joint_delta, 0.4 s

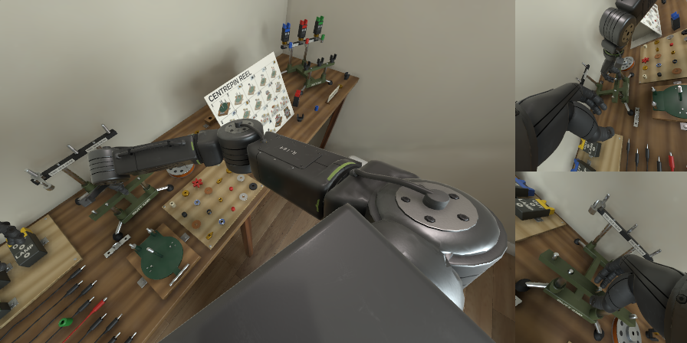R joints 71 -2 -87 66 41 -60 56, 587 138 953, 2 2 -100, 93 37 3, 21, tips 12 23 104, 20 56 105, 4 57 105, -8 36 47, -19 35 43. L joints 94 87 -91 129 82 -56 15, 433 290 1093, 0 0 -100, -88 48 0, 30, tips 12 -18 105, 20 -60 105, 5 -61 105, -8 -34 55, -18 -33 50. Torso joints 799. Base. Head -34 54. Camera 114 -38 1459, 48 -33 -81, -56 -83 0

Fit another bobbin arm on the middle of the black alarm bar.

R516506513518512478495510t501495500i500505500m501504500r500499505l500498507 L500500500500500500500499t500500500m500500500r500500500l501500499 E500500
